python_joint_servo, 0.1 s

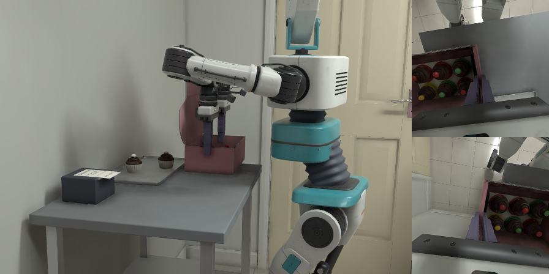R joints 90 41 -90 106 -90 90 -129, 442 -161 80, 1 1 -100, -26 97 0, 9. L joints 104 30 -104 116 -83 79 -82, 373 90 81, 0 1 -100, -25 97 0, 9. Torso joints 332. Base. Camera -401 1574 418, 46 -87 -17, -88 -47 1
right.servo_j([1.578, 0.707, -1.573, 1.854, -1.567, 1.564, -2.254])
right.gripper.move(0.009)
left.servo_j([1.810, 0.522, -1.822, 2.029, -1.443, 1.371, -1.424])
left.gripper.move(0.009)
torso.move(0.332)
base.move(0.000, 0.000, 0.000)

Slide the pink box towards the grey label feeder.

right.servo_j([1.578, 0.676, -1.572, 1.861, -1.568, 1.566, -2.217])
right.gripper.move(0.006)
left.servo_j([1.814, 0.573, -1.826, 2.067, -1.451, 1.371, -1.437])
left.gripper.move(0.006)
